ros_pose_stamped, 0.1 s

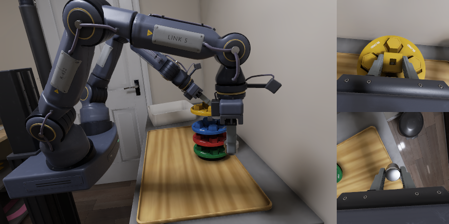R 563 -359 1057, 0 0 -100, -33 -94 0, 34. L 611 38 1060, 71 -1 -71, -1 -100 0, 41. Base. Camera 406 -795 1289, 2 96 -29, 99 -6 -10
right_pose: {position: {x: 0.5633, y: -0.3586, z: 1.0566}, orientation: {x: -0.986, y: 0.168, z: 0.002, w: 0.001}}
right_gripper: {position: 0.0343}
left_pose: {position: {x: 0.6110, y: 0.0382, z: 1.0596}, orientation: {x: 0.923, y: -0.002, z: 0.384, w: 0.003}}
left_gripper: {position: 0.0414}
base: {forward: 0.0000, left: 0.0000, turn_left: 0.000}

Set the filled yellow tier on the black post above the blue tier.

right_pose: {position: {x: 0.5634, y: -0.3585, z: 1.0568}, orientation: {x: -0.986, y: 0.168, z: 0.002, w: 0.001}}
right_gripper: {position: 0.0245}
left_pose: {position: {x: 0.6105, y: 0.0382, z: 1.0556}, orientation: {x: 0.923, y: -0.002, z: 0.384, w: 0.004}}
left_gripper: {position: 0.0315}
base: {forward: 0.0001, left: 0.0000, turn_left: 0.000}
